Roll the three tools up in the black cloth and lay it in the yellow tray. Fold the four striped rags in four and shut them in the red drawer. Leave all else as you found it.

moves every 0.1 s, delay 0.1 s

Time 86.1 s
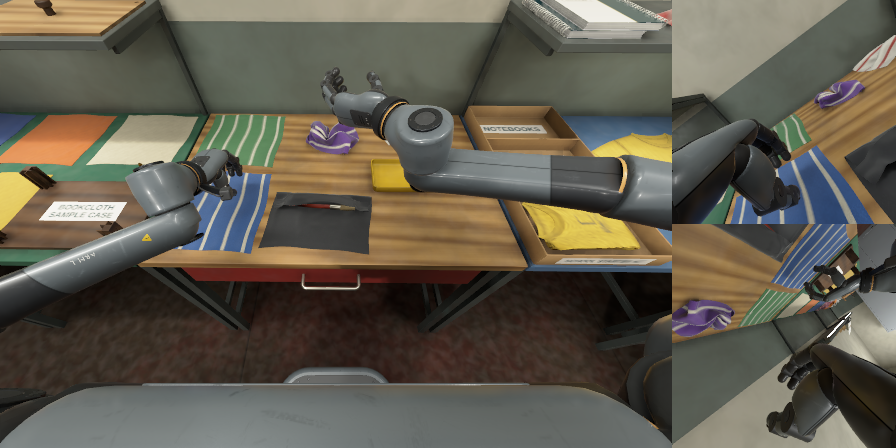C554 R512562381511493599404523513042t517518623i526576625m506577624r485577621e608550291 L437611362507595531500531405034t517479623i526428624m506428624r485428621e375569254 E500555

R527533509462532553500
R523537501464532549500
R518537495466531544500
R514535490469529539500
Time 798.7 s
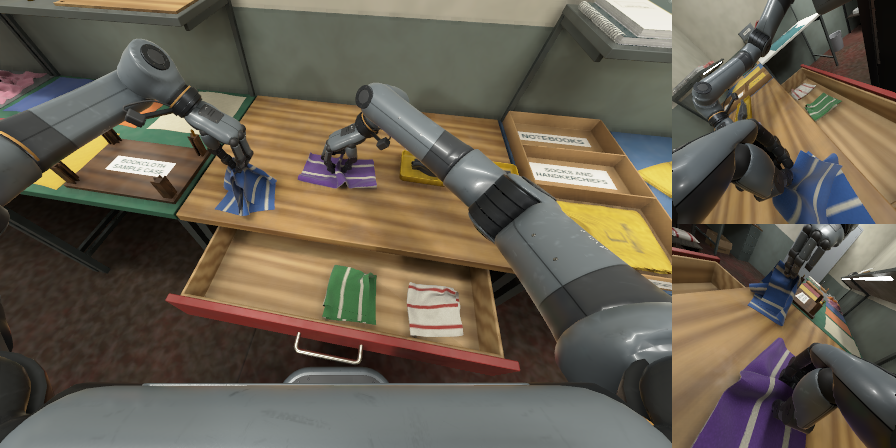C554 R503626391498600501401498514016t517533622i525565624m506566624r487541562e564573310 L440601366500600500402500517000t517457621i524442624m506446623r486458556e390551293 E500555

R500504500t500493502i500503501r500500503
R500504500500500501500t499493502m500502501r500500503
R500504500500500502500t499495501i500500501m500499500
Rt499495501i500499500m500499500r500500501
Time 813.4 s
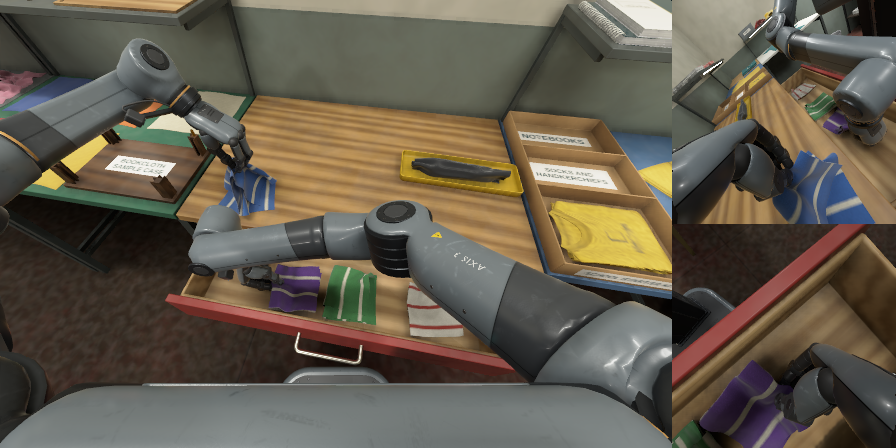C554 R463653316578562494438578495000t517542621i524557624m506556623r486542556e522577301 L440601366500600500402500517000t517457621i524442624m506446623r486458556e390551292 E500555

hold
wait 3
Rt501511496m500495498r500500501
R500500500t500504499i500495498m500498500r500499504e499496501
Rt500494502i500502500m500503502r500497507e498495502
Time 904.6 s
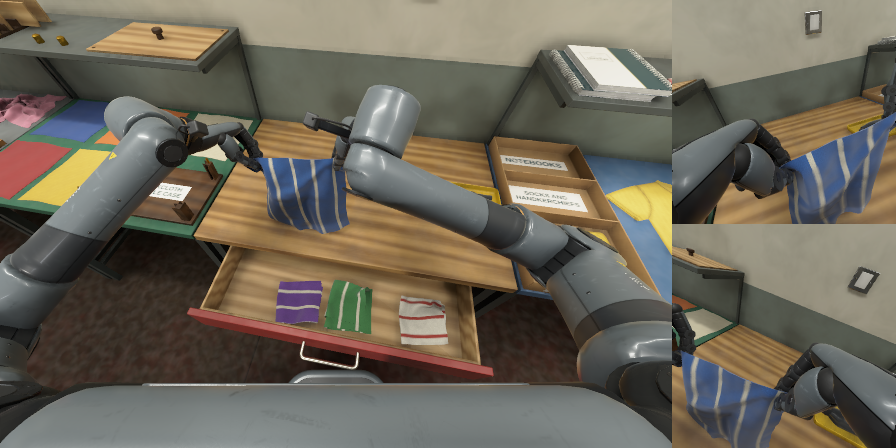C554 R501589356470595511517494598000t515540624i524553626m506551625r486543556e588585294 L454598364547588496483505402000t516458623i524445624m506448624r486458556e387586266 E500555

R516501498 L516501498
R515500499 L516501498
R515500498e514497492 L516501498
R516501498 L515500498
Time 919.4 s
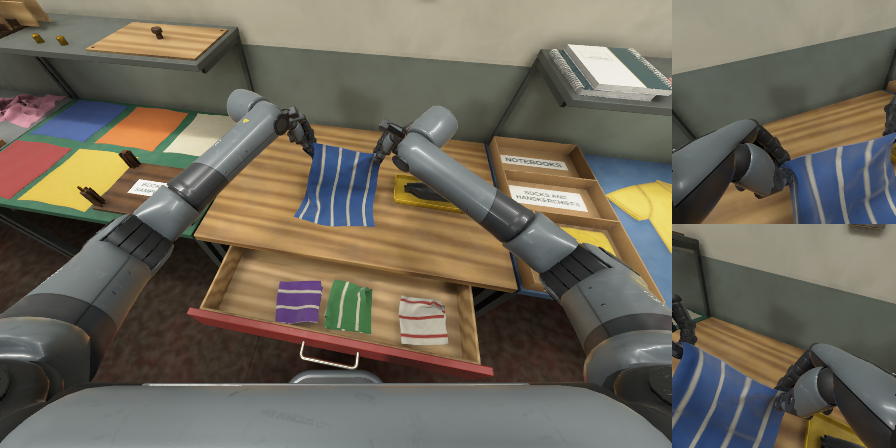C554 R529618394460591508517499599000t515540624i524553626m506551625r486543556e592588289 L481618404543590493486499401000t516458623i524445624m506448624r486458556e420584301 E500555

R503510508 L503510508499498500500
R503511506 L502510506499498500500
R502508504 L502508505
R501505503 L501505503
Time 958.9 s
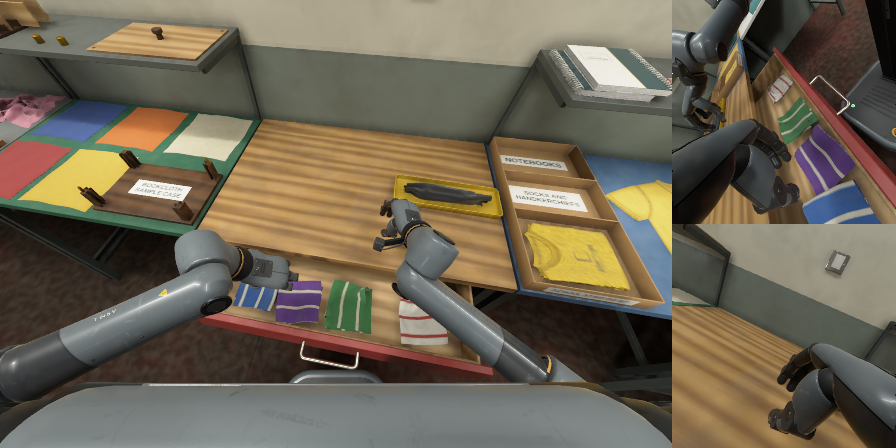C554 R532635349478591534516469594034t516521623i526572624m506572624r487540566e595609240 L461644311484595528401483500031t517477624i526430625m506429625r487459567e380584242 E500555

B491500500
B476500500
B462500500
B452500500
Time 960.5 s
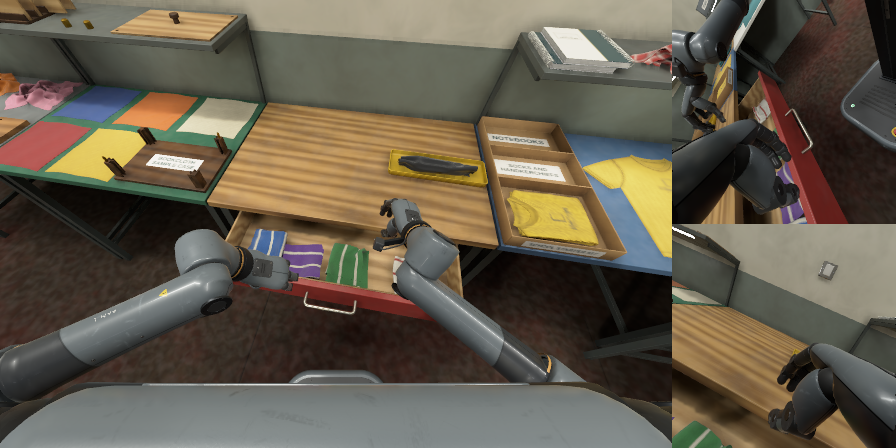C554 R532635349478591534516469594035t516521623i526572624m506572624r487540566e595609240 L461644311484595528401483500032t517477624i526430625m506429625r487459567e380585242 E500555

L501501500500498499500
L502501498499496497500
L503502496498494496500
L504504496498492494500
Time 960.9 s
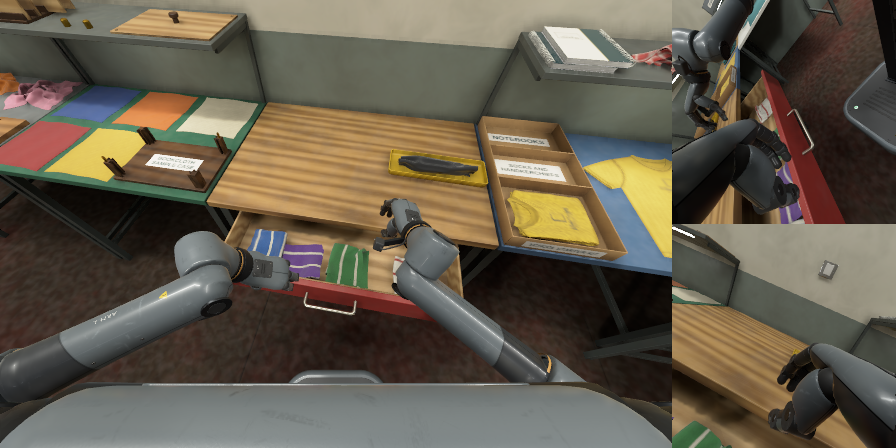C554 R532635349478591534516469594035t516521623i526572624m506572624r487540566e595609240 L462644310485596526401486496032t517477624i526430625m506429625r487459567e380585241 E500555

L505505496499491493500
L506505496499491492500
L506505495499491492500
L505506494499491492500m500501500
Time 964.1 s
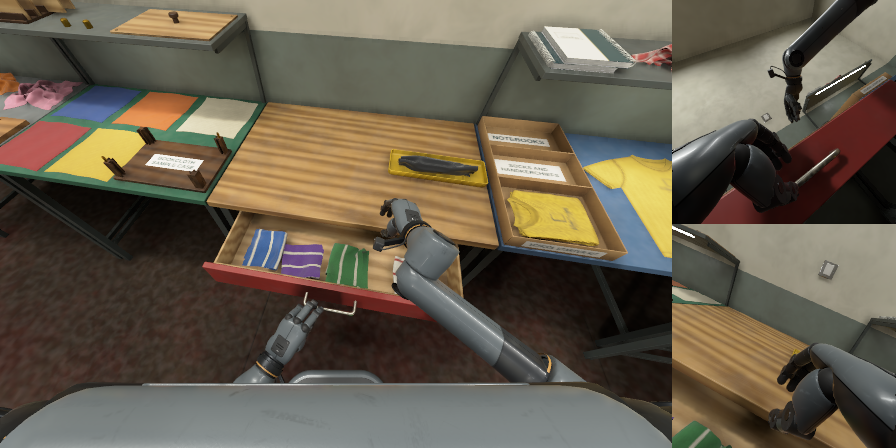C554 R532635349478591534516469594035t516521623i526572624m506572624r487540566e595609240 L485670298546553571471585455026t517475624i525432625m506432625r487459567e406605211 E500555

hold
hold
L500500500
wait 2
L501501501
L501502503
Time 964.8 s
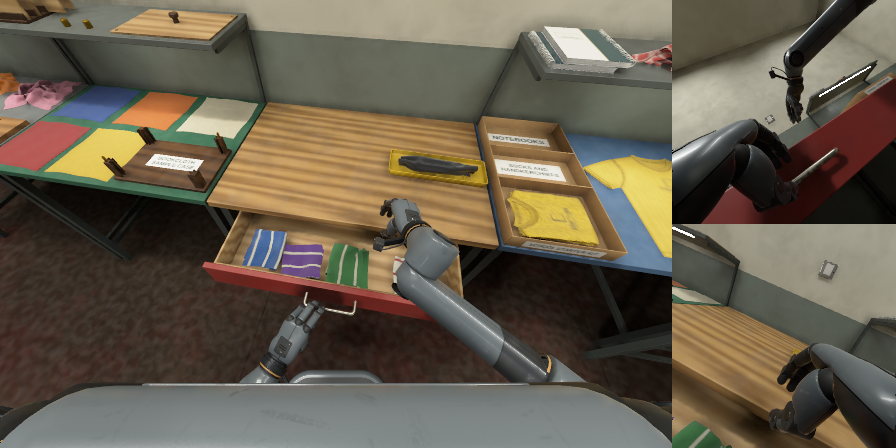C554 R532635349478591534516469594035t516521623i526572624m506572624r487540566e595609240 L486671299546550573474586457026t517475624i525432625m506432625r487459567e409607212 E500555

L502503504
L503503505
L504504506
L504505506i500501500
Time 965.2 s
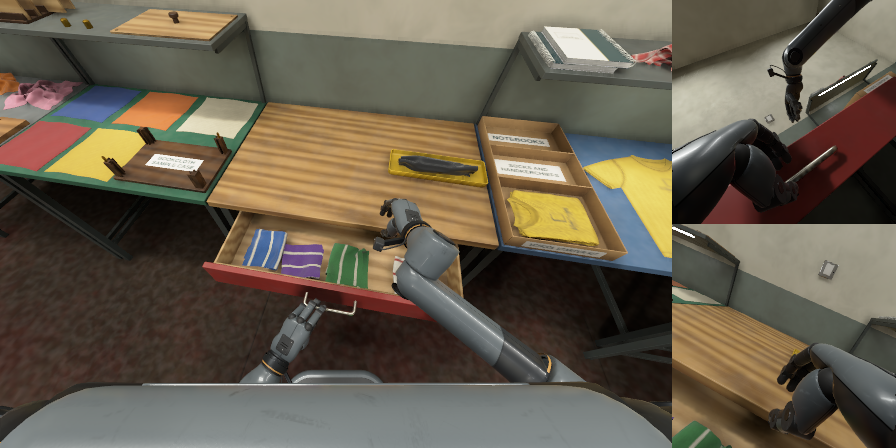C554 R532635349478591534516469594035t516521623i526572624m506572624r487540566e595609240 L487672301546550573474586457026t517475624i525432625m506432625r487459567e410608214 E500555

L504504506t500499500m500501500
L504504506
L503505505
L503504505
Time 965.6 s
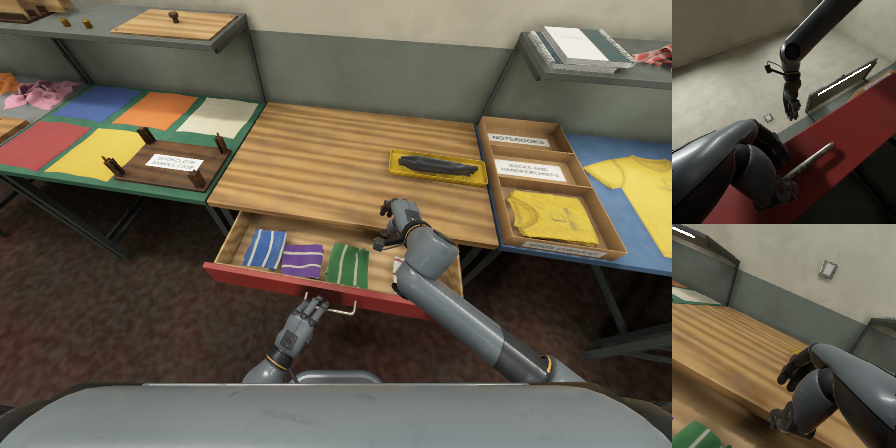C554 R532635349478591534516469594035t516521623i526572624m506572624r487540566e595609240 L489674303546550573474586457025t517474624i525433625m506432625r487459567e412610216 E500555

L503503504i500499500
L502502503
Le499501504
hold
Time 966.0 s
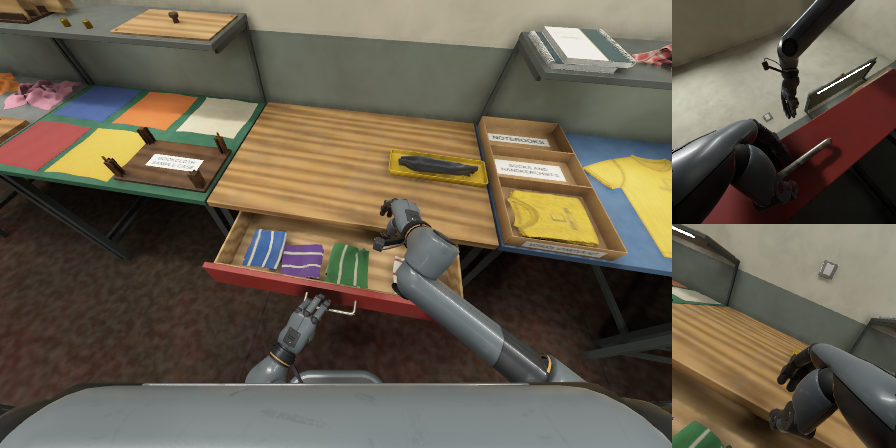C554 R532635349478591534516469594035t516521623i526572624m506572624r487540566e595609240 L490676305546550573474586457025t517474624i525433625m506433625r487459567e413612218 E500555

L500500500
hold
Lt500497500i500503500m500503500
Lt500494499i500503499m500503499
Lt500498500i500502500m500502500
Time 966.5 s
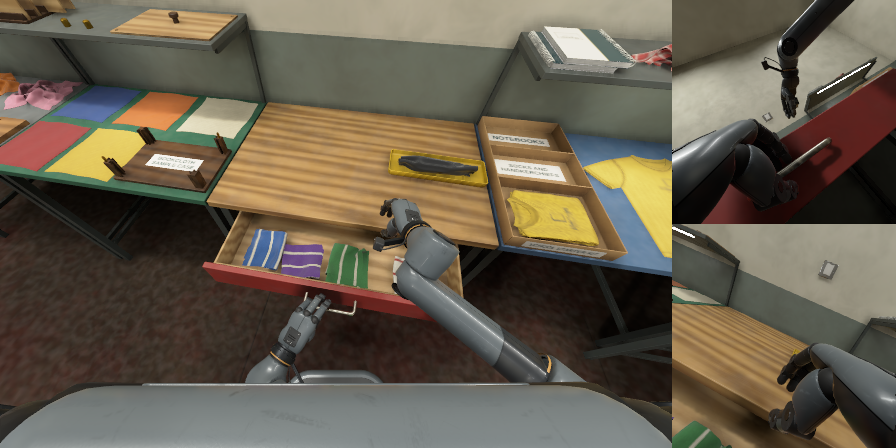C554 R532635349478591534516469594035t516521623i526572624m506572624r487540566e595609240 L490676305546550573474586457022t517472624i525434625m506434625r487459567e413612219 E500555

Lt500495499i500503499m500503499
Lt501489497i500506499m500506498r500500497
Lt500501500i500500501m500499500r500501500
Lt501494499i500502500m500503500r500500499
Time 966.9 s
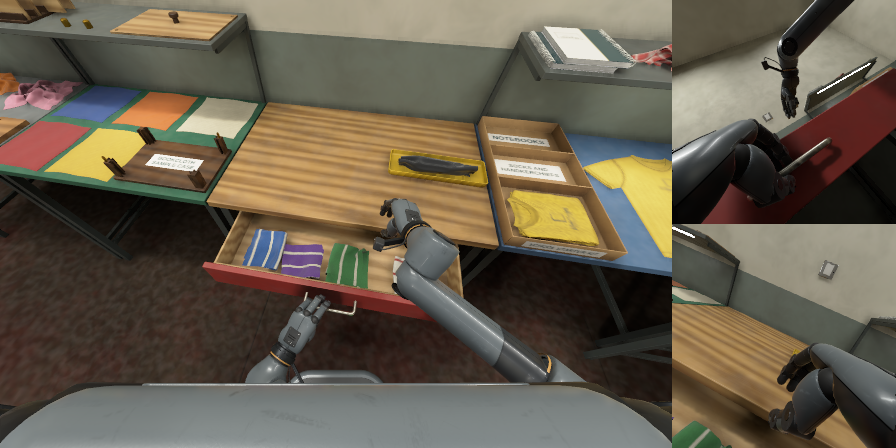C554 R532635349478591534516469594035t516521623i526572624m506572624r487540566e595609240 L490676305546551573473586457010t517465622i525439624m506439623r487459565e413612219 E500555

Lt502486495i500506498m500506498r500500498
Lt502483494i499509497m500509497r500500497
Lt502480492i499509497m500508496r500500497
L500498500501500500500t502483493i499507497m500504498r500500497
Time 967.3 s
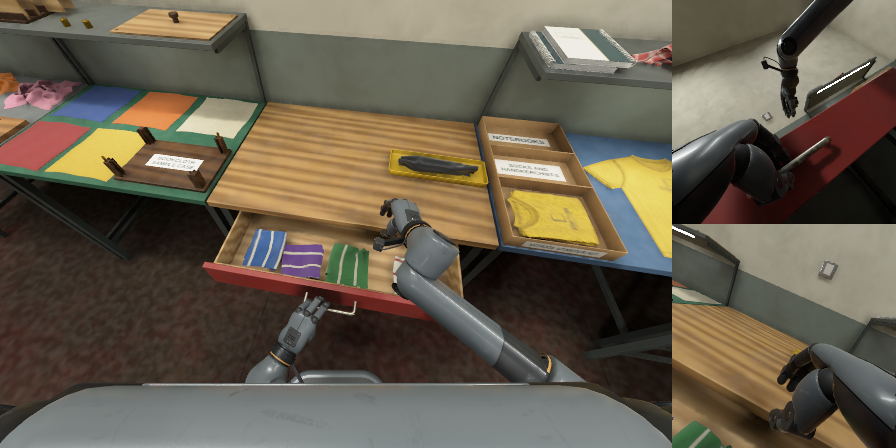C554 R532635349478591534516469594035t516521623i526572624m506572624r487540566e595609239 L490676305546551573473586457002t518462621i525442623m506445621r487460563e413612219 E500555

Lt503479491i499510496m500505498r500500497
Lt503475488i499512495m500506498r500500497
Lt503474487i499513495r500499497
L500497499t504472486i499514495m500506497
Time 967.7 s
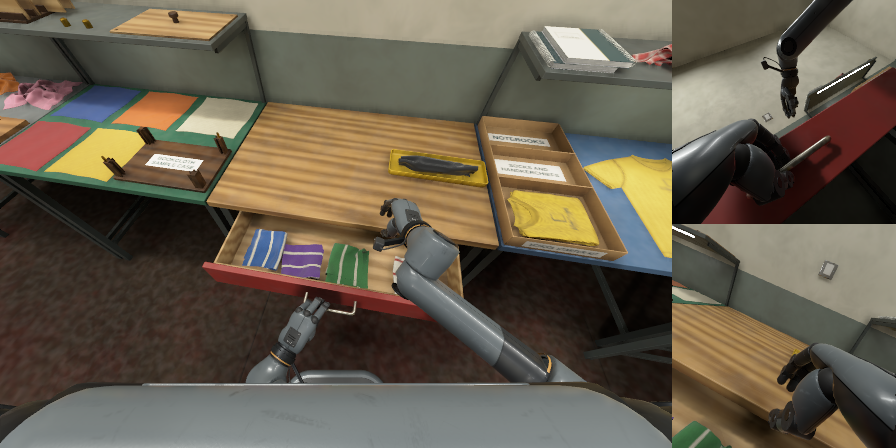C555 R532635349478591534516469594035t516521623i526572624m506572624r487540566e595609239 L490676305546550573473586457000t518460621i524443623m506449620r487460559e413612219 E500555

Li499514495m500505498
Lr500499499
Lt504472486
Lr500499499
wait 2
L500497499
L500497500
L501497502
L501498504m500504497
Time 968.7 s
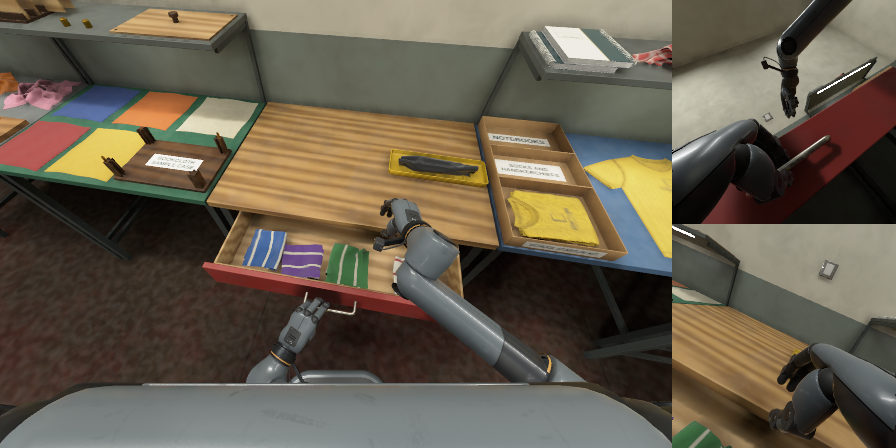C555 R532635349478591534516469594035t516521623i526572624m506572624r487540566e595609239 L490677305546550573474587458000t518459621i524445623m506452620r486457557e413612219 E500555

L501498506
L501498507t504472486i499511496m500505498
L501498510
L502498511i499511495m500505498
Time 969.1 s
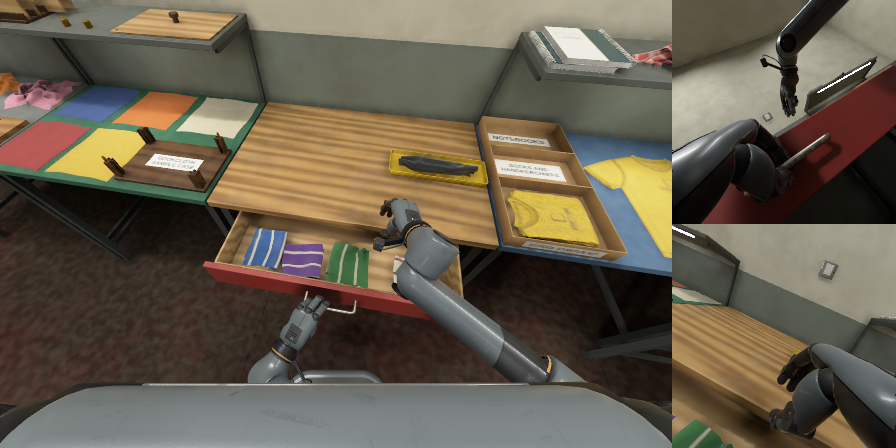C554 R532635349478591534516469594035t516521623i526572624m506572624r487540566e595609240 L491677308546550574474587458000t517458621i524448622m506453619r486457557e414613221 E500555

L502498511t504472486i499512495m500506497
L501498511
L501497511
L502498512t504471485i499512494m500506497
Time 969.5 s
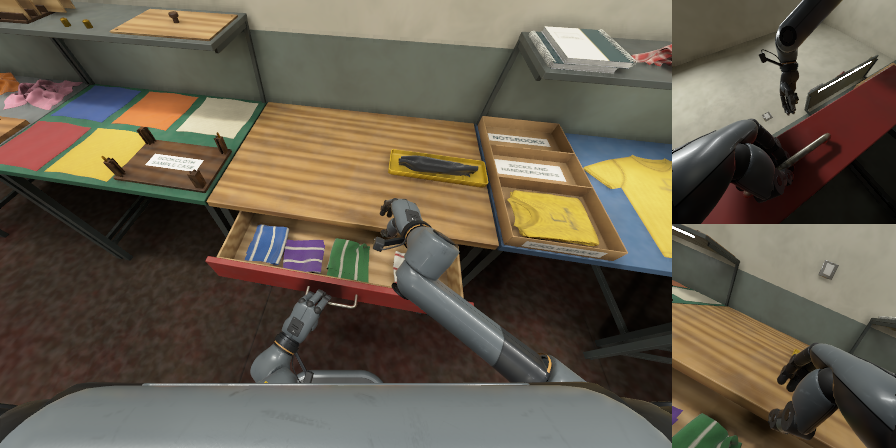C554 R532635349478591534516469594035t516521623i526572624m506572624r487540566e595609240 L491677313546550574474587458000t517458621i524449623m506454619r486457557e416614224 E500555

L502498513
L502498513
L501498513
L501497513
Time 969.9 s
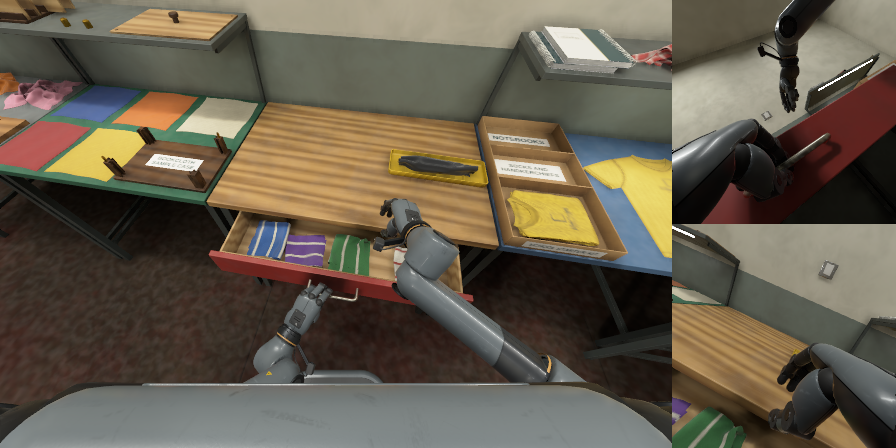C554 R532635349478591534516469594035t516521623i526572624m506572624r487540566e595609240 L492677317546550574474587458000t517458621i524449623m506454620r486457557e417615226 E500555

L502497514
L502498515
L502498516
L502497516
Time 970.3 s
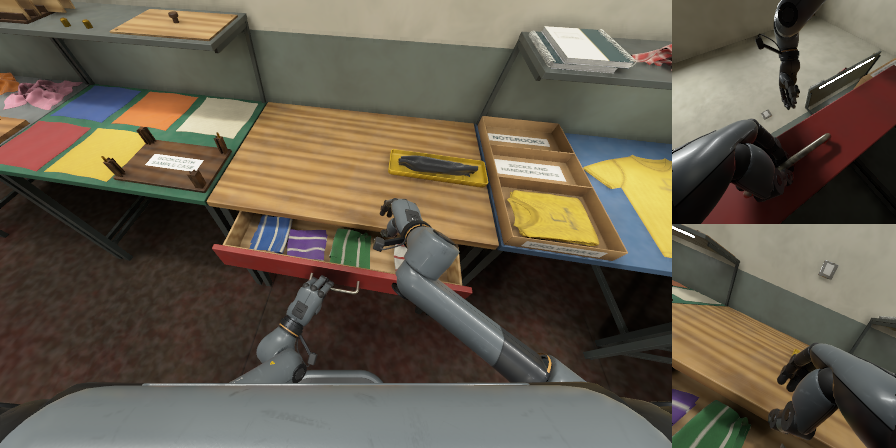C554 R532635349478591534516469594035t516521623i526572624m506572624r487540566e595609240 L493677322546550574474587458000t517458621i524449623m506454620r486457557e418616230 E500555

L502497516
L502497516
L502497516
L502498517
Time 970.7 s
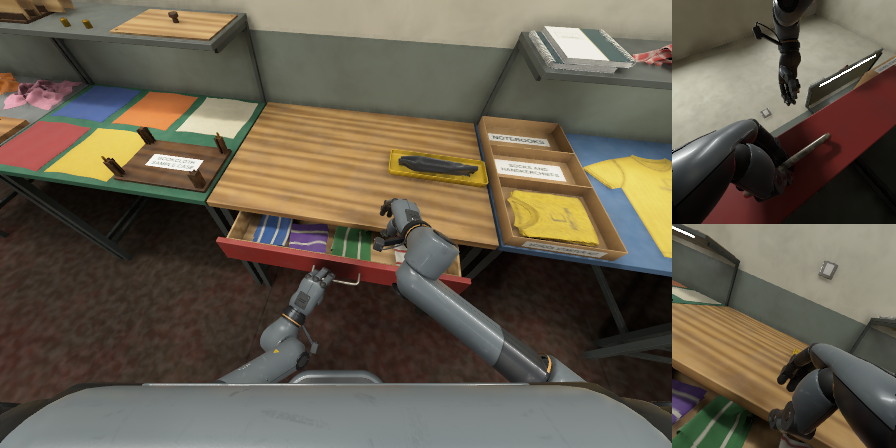C554 R532635349478591534516469594035t516521623i526572624m506572624r487540566e595609239 L494677329546550574474587458000t517458621i524449623m506454620r486457557e420617234 E500555

L502497517
L501497517
L501497517
L501497517
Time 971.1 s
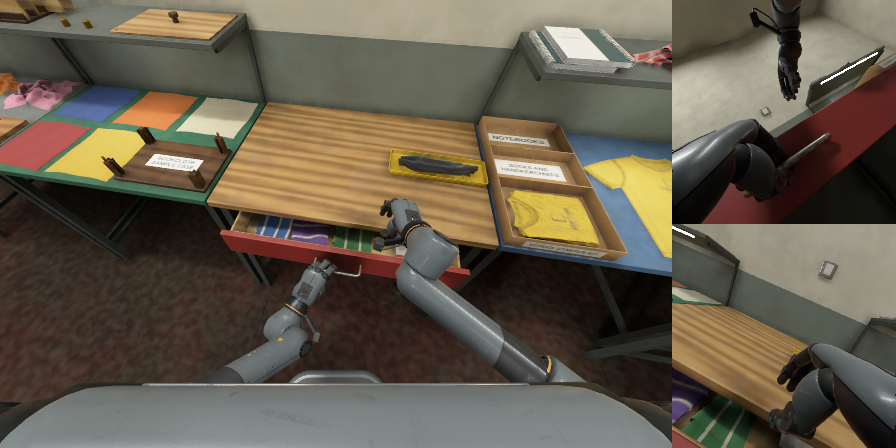C554 R532635349478591534516469594035t516521623i526572624m506572624r487540566e595609239 L496677335546550573473587458000t517458621i524449623m506454620r486457557e423618239 E500555

L501497517
L501497517e502500513
L502497517e502499514
L501497517
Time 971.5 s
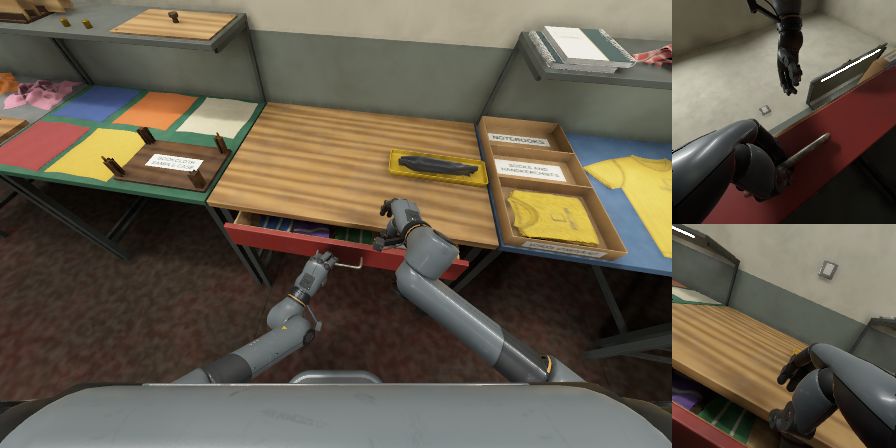C554 R532635349478591534516469594035t516521623i526572624m506572624r487540566e595609239 L497677342546550574474587458000t517458621i524449623m506454620r486457557e425619245 E500555

L501497516
L501497516
L501497514
L500497511
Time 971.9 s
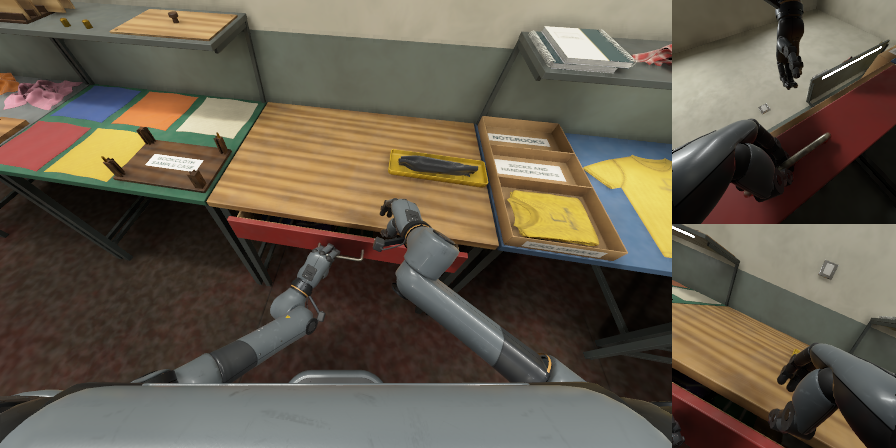C555 R532635349478591534516469594035t516521623i526572624m506572624r487540566e595609239 L498677349546550574474587458000t517458621i524449623m506454620r486457557e427618250 E500555

L499497508
L499497506
L499497504
hold
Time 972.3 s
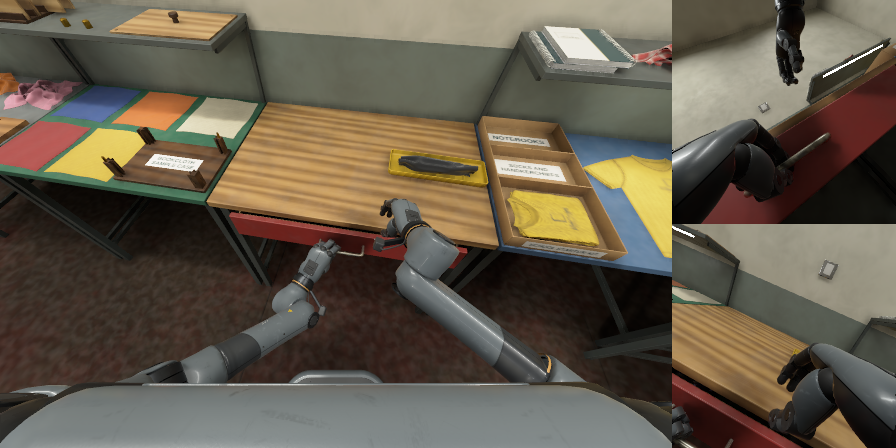C555 R532635349478591534516469594035t516521623i526572624m506572624r487540566e595609239 L498677352546550574473587458000t517458621i524449623m506454620r486457557e429618253 E500555

hold
L499497503
L499497504
L499497505
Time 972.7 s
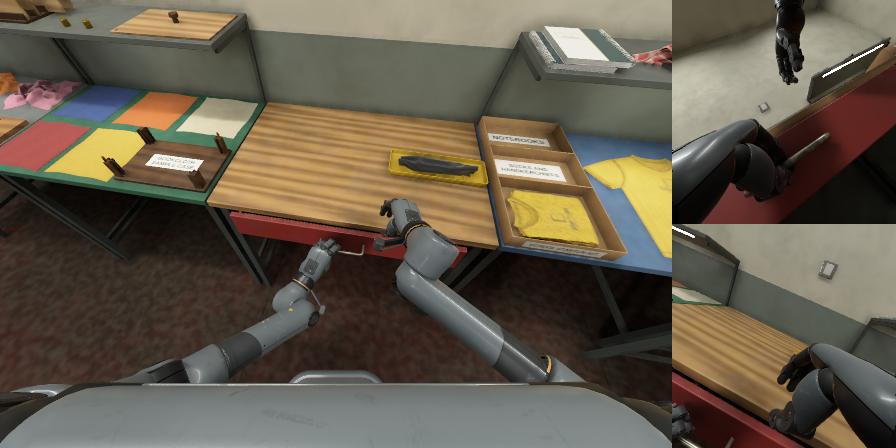C554 R532635349478591534516469594035t516521623i526572624m506572624r487540566e595609239 L499677353546550574473587458000t517458621i524449623m506454620r486457557e429618253 E500555

L499497506
L500497507
L500497507
L500498507
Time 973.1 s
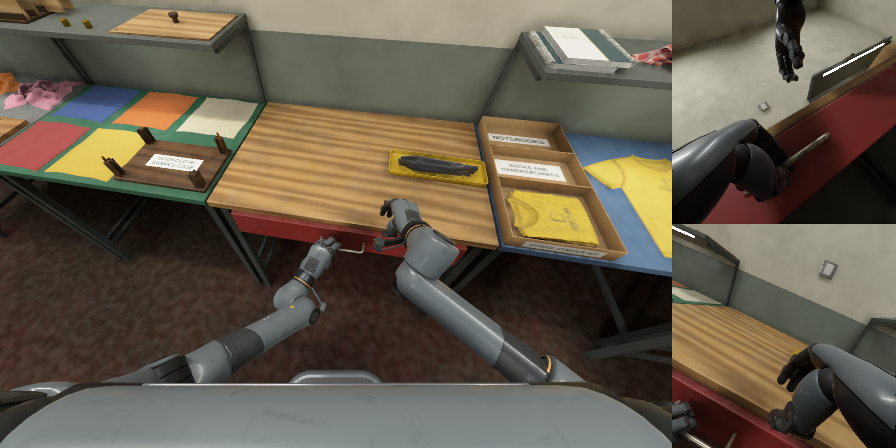C555 R532635349478591534516469594035t516521623i526572624m506572624r487540566e595609239 L499677355546550574474587458000t517458621i524449623m506454620r486457557e430618255 E500555

L500498507
L500498507
L500498508
L500498508
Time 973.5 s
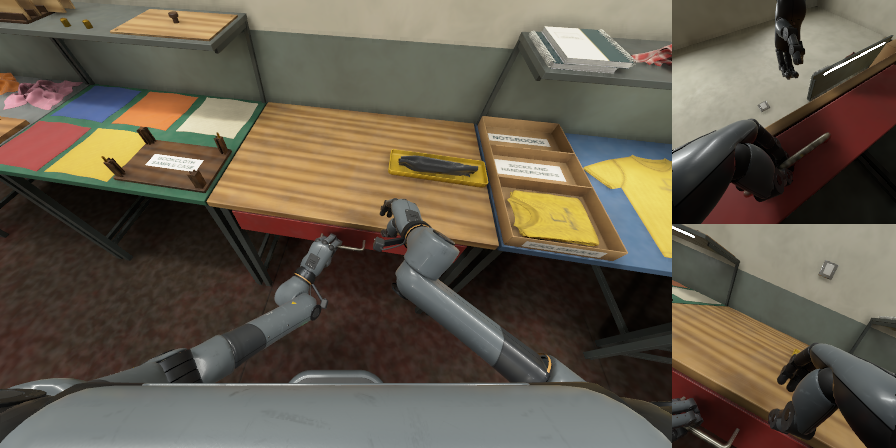C554 R532635349478591534516469594035t516521623i526572624m506572624r487540566e595609239 L500677357546550574474587458000t517458621i524449623m506454620r486457557e431618257 E500555

L500498507
L500498506
L500498506
L500498506
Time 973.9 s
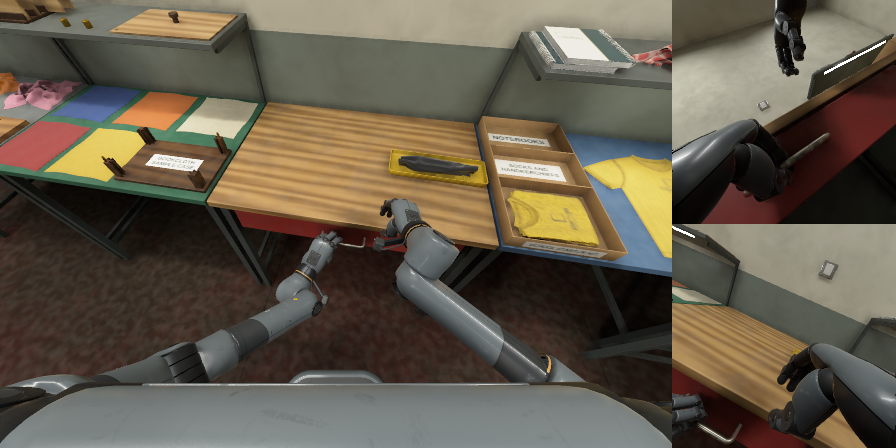C554 R532635349478591534516469594035t516521623i526572624m506572624r487540566e595609239 L500677360546550574474587458000t517457621i524449623m506454620r486457557e433618260 E500555

hold
L499498503
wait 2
L499498503
L499498504
hold
L500498505
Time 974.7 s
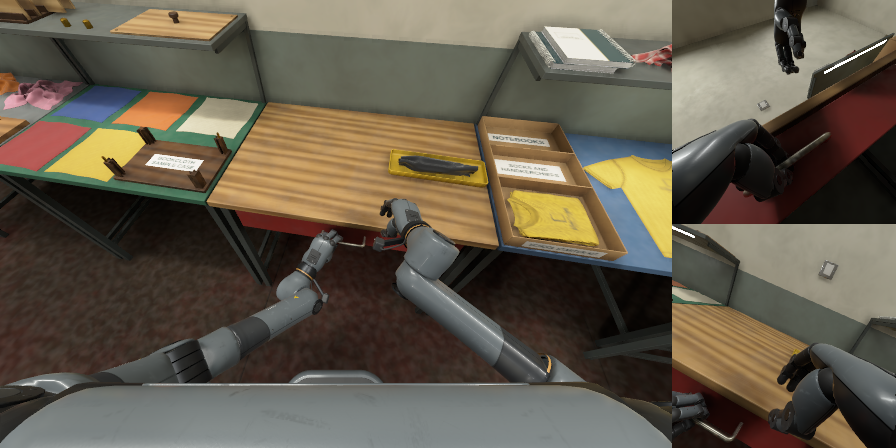C554 R532635349478591534516469594035t516521623i526572624m506572624r487540566e595609240 L500678361546550574474587458000t517457621i524449623m506454620r486457557e434617261 E500555

hold
L500498505
Lt503478489i499508496m500502498r500499498
Lt502485493i500504498m500499500
